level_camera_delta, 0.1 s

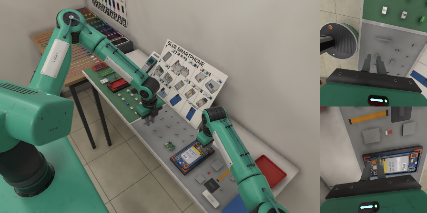R 209 793 529, 3 100 4, -79 5 -61, 18. L -42 774 657, -1 100 0, 79 1 62, 17. Base. Camera 839, 1 71 70, 100 -1 0

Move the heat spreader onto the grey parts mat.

R499506499 L500500500 B500500500
